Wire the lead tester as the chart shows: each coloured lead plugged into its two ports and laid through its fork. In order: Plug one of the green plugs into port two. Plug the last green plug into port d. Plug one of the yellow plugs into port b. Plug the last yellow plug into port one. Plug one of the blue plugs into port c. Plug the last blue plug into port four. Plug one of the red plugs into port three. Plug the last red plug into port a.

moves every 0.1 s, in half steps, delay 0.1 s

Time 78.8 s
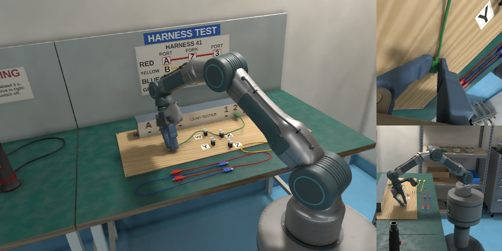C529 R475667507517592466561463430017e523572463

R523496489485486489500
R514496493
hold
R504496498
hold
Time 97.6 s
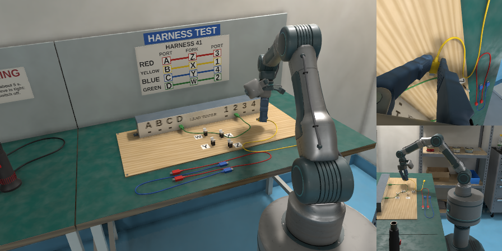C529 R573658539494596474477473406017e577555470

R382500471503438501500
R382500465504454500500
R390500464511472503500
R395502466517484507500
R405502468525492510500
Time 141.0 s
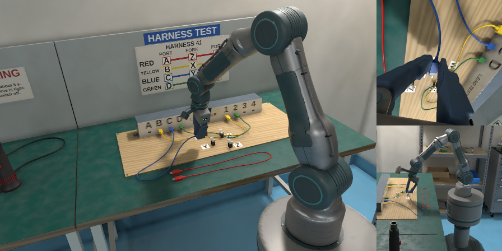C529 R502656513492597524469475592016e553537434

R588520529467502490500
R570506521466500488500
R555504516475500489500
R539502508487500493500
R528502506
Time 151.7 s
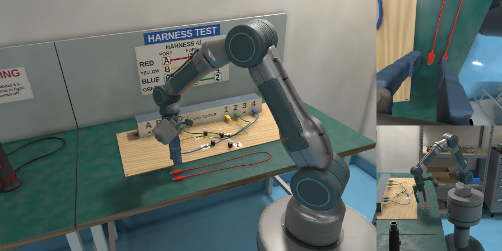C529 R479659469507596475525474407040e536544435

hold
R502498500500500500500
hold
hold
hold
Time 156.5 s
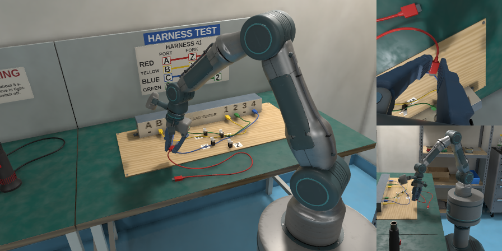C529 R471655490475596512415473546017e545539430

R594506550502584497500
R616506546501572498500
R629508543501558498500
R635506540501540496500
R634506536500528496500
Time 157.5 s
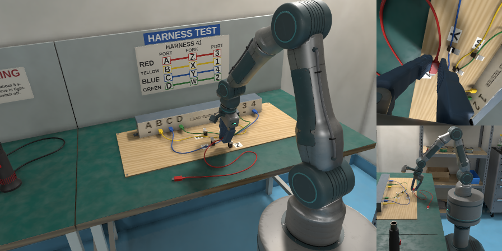C529 R529659511490596525471473592017e564534430

R558502515
R541502510
R529500507
R517500504
hold
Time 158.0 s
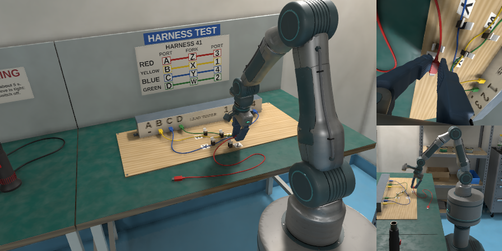C529 R541660514491596526471473592017e568534431

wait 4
R500498498
hold
hold
hold
R502514498504500481500
R506528497510500465500
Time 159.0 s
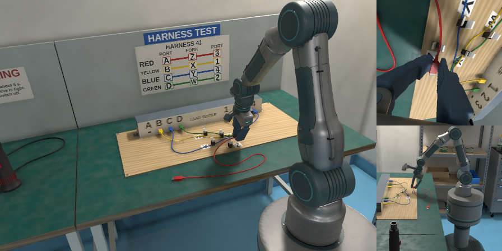C529 R541660514492596526471473592017e569534431

R512530503512500462500
R526522510511498472500
R554510520506482484500
R578498529503466495500
R584492531500458500500
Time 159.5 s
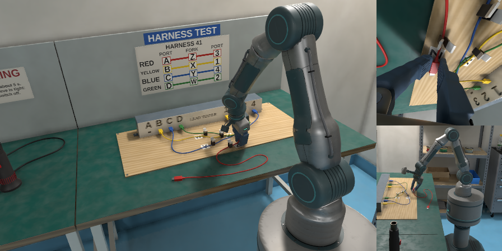C529 R547667516514593533460475588017e563536436

R574492529500458500500
R564494528500460500500
R552492529500460500500
R541492529500460500500
R531492529498458500500
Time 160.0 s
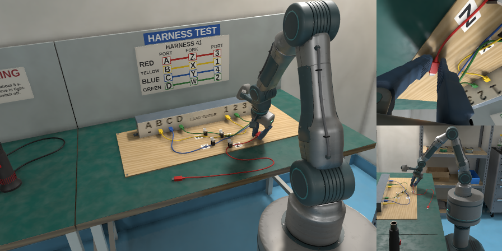C529 R565665524500593536431474568017e573535437

R529492531498458502500
R524492537497450503500
R515492548494438504500
R505490555494428504500
R495490566491420503500
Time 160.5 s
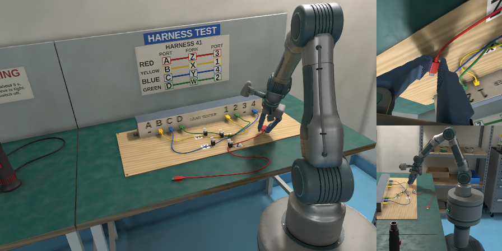C529 R572664534485594529410475534017e580538445

R487490572489420504500
R478492580484430503500
R470494580485444502500
R467498572486464502500
R470502559488482502500
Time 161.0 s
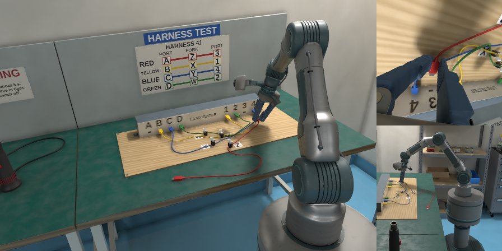C529 R568662553470595503407472478017e582554468

R476506547490492500500
R481508537493496497500
R487508529495498497500
R492506524498500498500
R495502519498500498500
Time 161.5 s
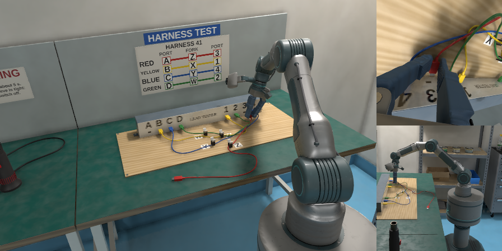C529 R562664566470595492409469472017e580568482

R496500513
R497498507
R498498502502500500500
hold
hold
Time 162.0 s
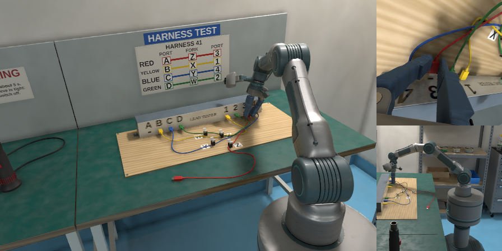C529 R562665569470595490409469472017e579572485

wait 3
R498496502502498498500
R497496507504498497500
R497496509
R497498509
R496498511
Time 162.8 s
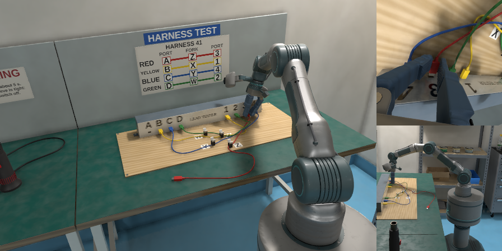C529 R561665570471595491409470471017e579573486

R496498511
R494498515
R494498515
R494498513504498499500
hold
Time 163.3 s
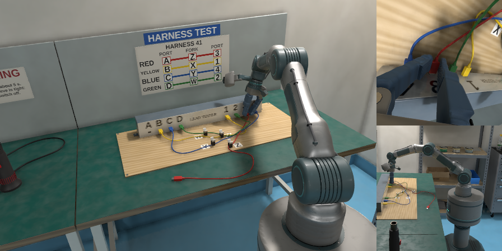C529 R561665572471595490409469472017e578576488

hold
hold
R498498500
R499498496
hold
hold
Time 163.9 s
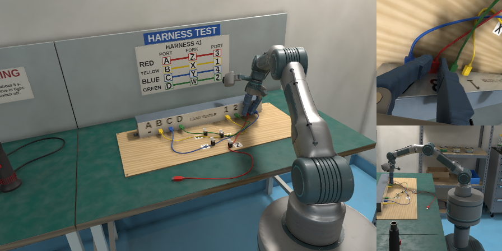C529 R560665573471595492409470471017e578575487

R499498496500500500510
R499498496500500500505
hold
hold
hold
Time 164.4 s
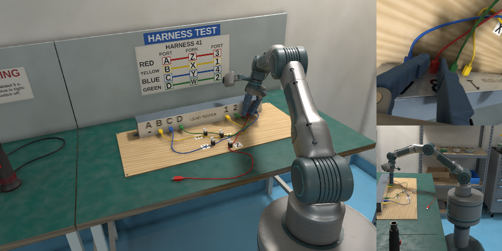C529 R560665573471595492409470471022e578575487

hold
hold
hold
R503476491
R501454480
R495440452502494498500
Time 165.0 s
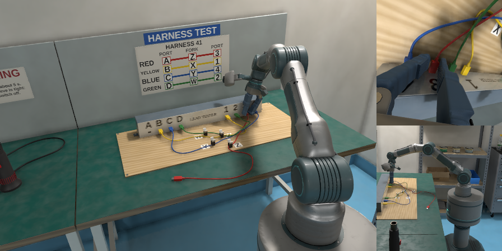C529 R561663572471595492409470471022e578574487

R482444424500486498518
R465456402499476496500
R451470392500470496500
R439480386500466496500
R435484386498466496500
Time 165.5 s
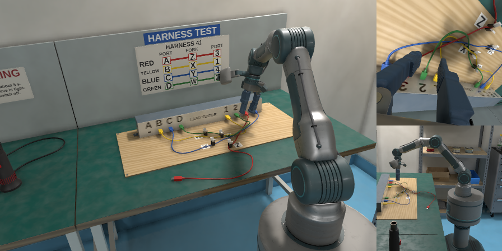C529 R553652551475596488415472455040e575557472

R431488389498466498500
R428492390498466498500
R425496393498466500500
R422498396498466499500
R421502399497466501500
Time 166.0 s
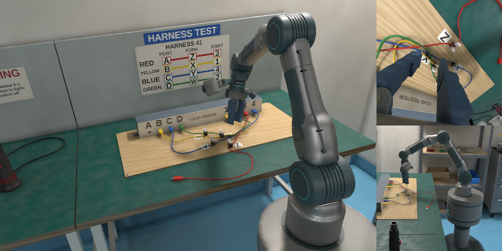C529 R534650523482597482432474431040e567544454

R419504399497466501500
R420506400499468502500
R420504401499468502500
R421504401497466500500
R420504401497466500500
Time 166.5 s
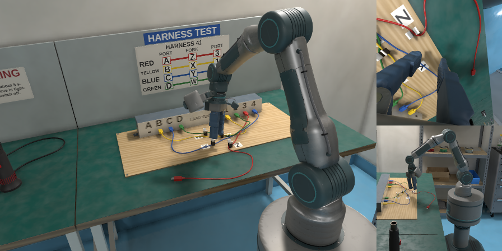C529 R514652498488597477455474415040e559539442

R418504403499466501500
R420504402499468501500
R420504402498468501500
R424506405498468501500
R432512415498472501500
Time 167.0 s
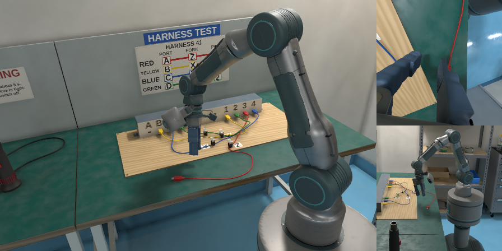C529 R493654473496597474482474405040e550538433

R445516428499476503500
R459518445497482504500
R472516460496486502500
R486514478498492501500
R493512490
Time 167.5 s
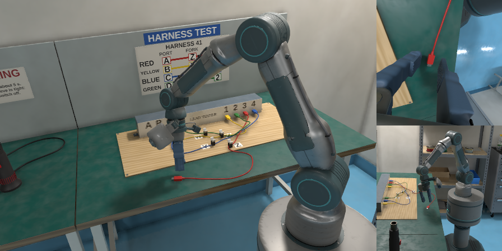C529 R481658458501596473499473404040e542540429

hold
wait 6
R504498498
hold
hold
hold
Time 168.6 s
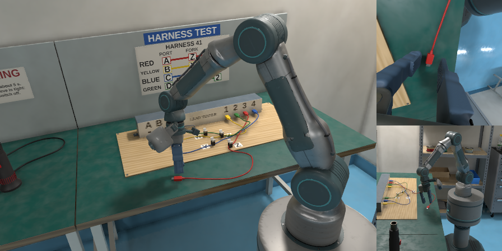C529 R481660458501596473500473404040e541540429

R502520504500500500483
R502544506
R502550504500502500500
R501536497501502502500
R502522495
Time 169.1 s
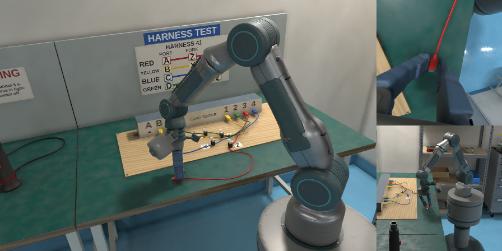C529 R480668459501596473499473404023e537543432

R504514494
hold
hold
R503502497500500500490
hold
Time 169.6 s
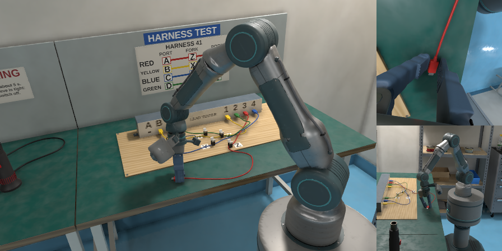C529 R480670458500597474499474403022e536543433

hold
R503502497497500499500
hold
hold
R501490497
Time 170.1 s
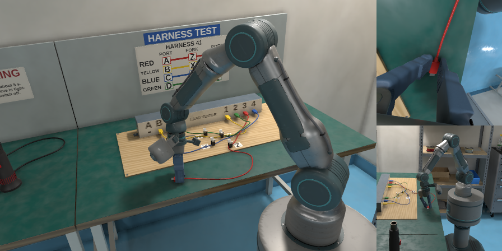C529 R481671458500596473499473404017e536544433

R501472497
R502460499
R504462500
R504476498
R502488499
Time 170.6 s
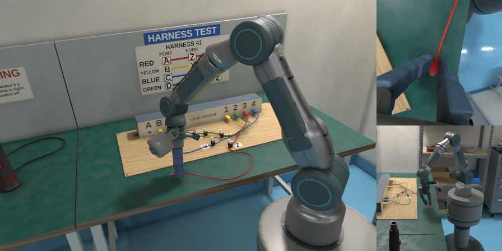C529 R481664458500596473499473404017e539542431

hold
hold
hold
R490492526501514502500
R475486557501532502500
R461482587500548500500
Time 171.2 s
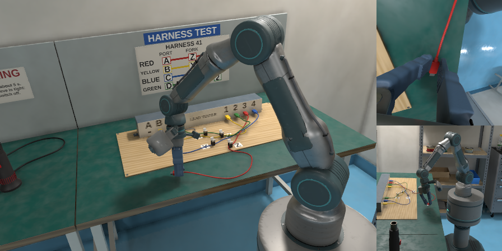C529 R480663459499596474496474404017e539542431

R454482602500556500500
R449482609501560502500
R446484611503560503500
R441490612503562503500
R438496611502562501500
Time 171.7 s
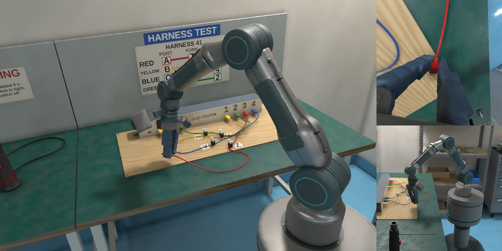C529 R468659485487596476451473417017e535549443

R441502607502558501500
R443504599504554502500
R450506593503552503500
R457506587503548503500
R466508574502538502500
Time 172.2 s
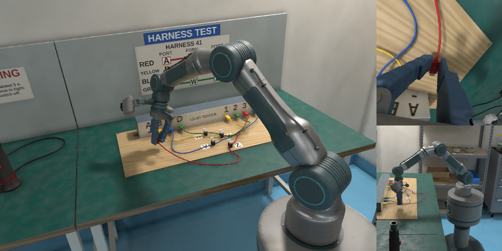C529 R453660512478596486417473452017e527562456

R473508559502528502500
R483510546502516502500
R488510539502508502500
R493510529
R494508523
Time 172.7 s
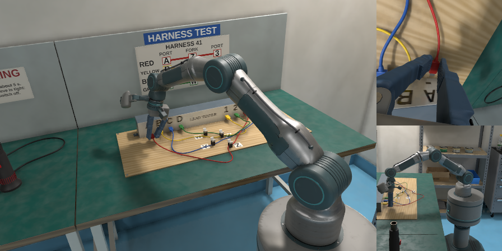C529 R446663528474596491408473471017e523573464

R496502517
R495498513
R499496506
hold
hold
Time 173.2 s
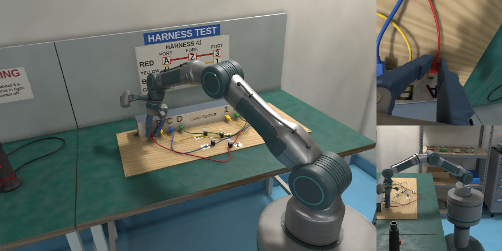C529 R445665532474596492408473471017e521578467

hold
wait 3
R500496504
R499496508500500502500
R497498510
R499496510
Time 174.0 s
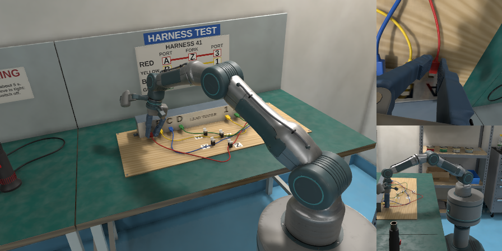C529 R444665534473596492408472471017e521579468

R499496510
R499498510
R498496514
R496496517
hold
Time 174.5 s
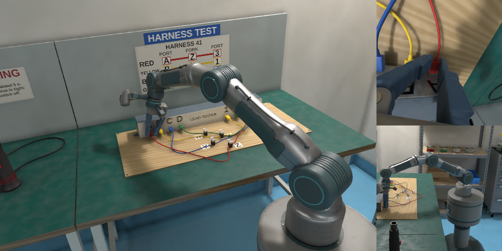C529 R444665536474596491408472472017e520583470

hold
hold
R502496502
R502496498
hold
hold
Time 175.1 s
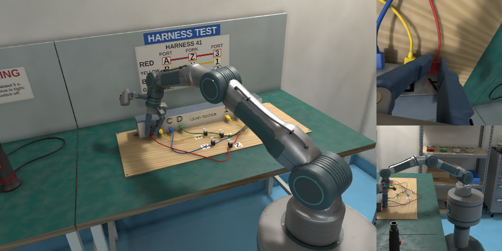C529 R443665537473596491408472471017e520584470

R504496498500500500510
R504496498500500500505
hold
hold
hold
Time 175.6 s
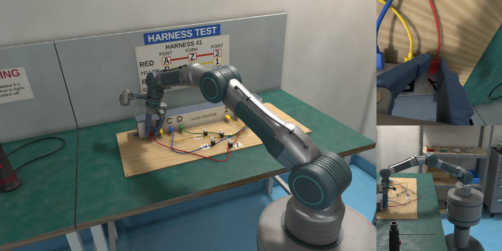C529 R443665537473596492408472471022e520583470

R502498500
hold
hold
hold
R505476491
R506454481
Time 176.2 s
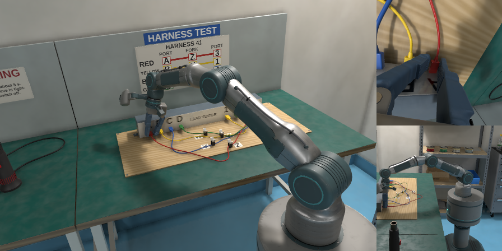C529 R443665537474596491408472471022e520584470

R513434456
R520430431500500500528
R523430409
R524434396
R525438390
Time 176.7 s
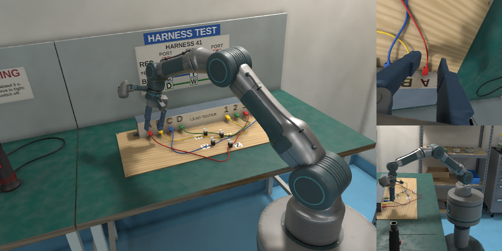C529 R447649521473596492408472472050e526566460

R525440390500500498500
R522446400
R520452415
R516462436
R513472454
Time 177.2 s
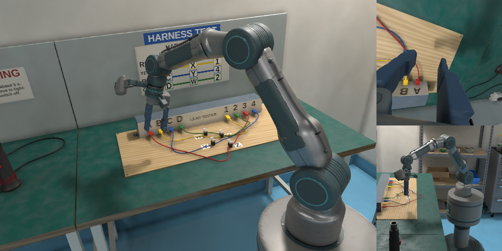C529 R452636496473596493408472472050e536547441

R507484473
hold
hold
hold
hold
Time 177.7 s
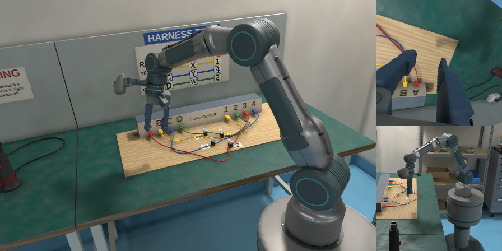C529 R453633492474596492408473472050e538544436

hold
hold
hold
hold
hold
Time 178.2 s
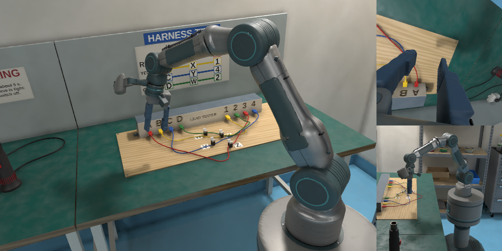C529 R453633492474596492408473472050e538544436

hold
hold
hold
hold
hold
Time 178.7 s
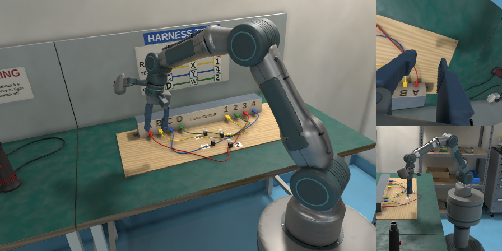C529 R453633492474596492408473472050e538544436

done
